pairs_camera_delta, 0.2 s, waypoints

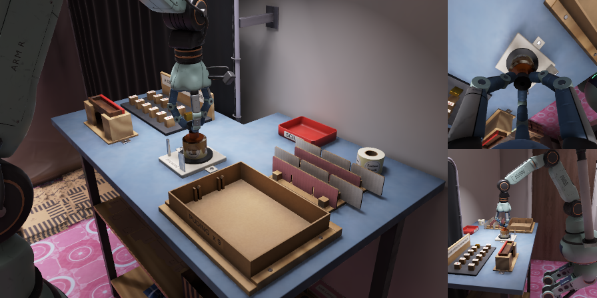R -72 -61 931, 3 88 47, -70 35 -62, 26, tips 0 -20 146, 18 11 146, -18 11 146. Base. Camera 481, -3 -88 -47

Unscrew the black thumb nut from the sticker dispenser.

position x=+0 y=+0 z=+0 rotation rx=+0.2 ry=+6.5 rz=+3.4 grip=+1 thumb thumb_x=+0 thumb_y=-2 thumb_z=+0 index index_x=+2 index_y=+1 index_z=+0 middle middle_x=-2 middle_y=+2 middle_z=+0 | base forward=+0 left=+0 turn_left=+0.0
